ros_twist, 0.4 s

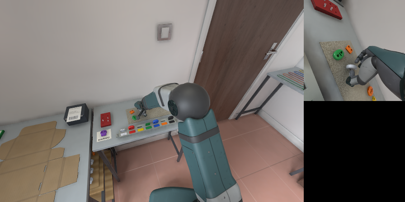R 581 323 19, 16 -14 -98, 68 73 1, 18, tips 17 24 107, 17 70 108, 6 43 74. Base. Head 7 44. Camera 22 183 683, 71 9 -69, 12 -99 0

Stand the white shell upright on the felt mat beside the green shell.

twist: {linear: {x: 0.007, y: 0.004, z: -0.005}, angular: {x: -0.52, y: -0.92, z: 0.99}}
gripper: {position: 0.016}
thumb: {thumb_x: 0.000, thumb_y: -0.009, thumb_z: 0.002}
index: {index_x: 0.001, index_y: -0.003, index_z: 0.000}
middle: {middle_x: -0.003, middle_y: 0.000, middle_z: 0.000}
cmd_vel: {linear: {x: 0.000, y: 0.000}, angular: {z: 0.000}}
head: {pan: 0.00, tilt: 0.00}
